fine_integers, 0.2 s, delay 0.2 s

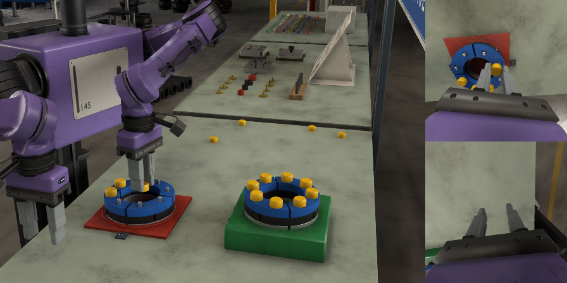R 392 -415 114, 0 0 -100, -96 -26 0, 44. L 389 -155 107, 1 0 -100, 7 -100 0, 25. Base. Camera 1086 -916 595, -52 77 -36, 83 56 0
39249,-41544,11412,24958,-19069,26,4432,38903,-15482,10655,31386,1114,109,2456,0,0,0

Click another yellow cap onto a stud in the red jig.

39257,-41518,11424,24959,-19070,34,4432,33999,-17841,8848,31363,1110,41,42,-4,-1,4
